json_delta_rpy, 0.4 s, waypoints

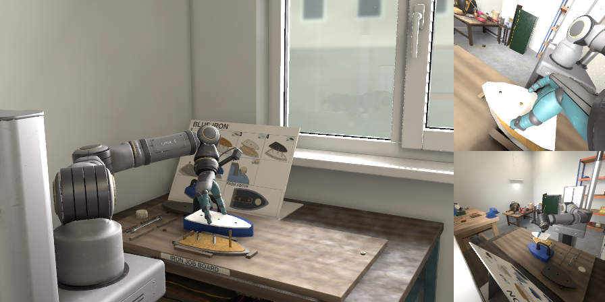R 419 -95 101, -2 -37 -93, -100 5 0, 44, tips 13 0 105, 14 77 106, 5 37 54. Base. Camera -642 -624 498, 89 42 -19, 42 -91 -1

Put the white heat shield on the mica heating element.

{"arm": {"position": {"x": -6.2, "y": 6.2, "z": -8.3}, "rotation": {"roll": 0.0, "pitch": 0.1, "yaw": -3.7}, "grip": 0.36, "thumb": {"thumb_x": 1.6, "thumb_y": 33.9, "thumb_z": -3.1}, "index": {"index_x": 1.6, "index_y": -31.9, "index_z": -4.1}, "middle": {"middle_x": 0.0, "middle_y": 0.0, "middle_z": 0.2}}, "base": {"forward": 0.1, "left": -0.1, "turn_left": 0.0}}
